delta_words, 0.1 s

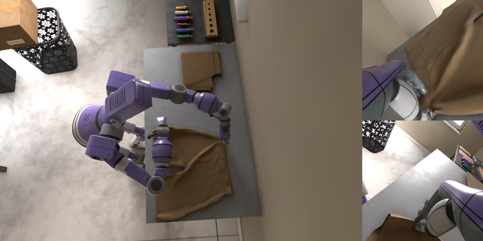R -163 1583 502, 0 100 -1, -17 0 99, 0, tips 14 39 124, 22 48 125, 3 48 124, -13 47 122. L 222 1595 427, 1 100 -6, -9 6 99, 30, tips 15 -26 124, 21 -70 125, 4 -73 125, -12 -74 122. Base. Camera 1627, -2 95 32, 100 2 0

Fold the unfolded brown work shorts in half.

R right 0t507542474i496474485m503489493 L right 1 down 9 tipnear 1 open 9t500506501i500496500m500499500r500500500 B500500500
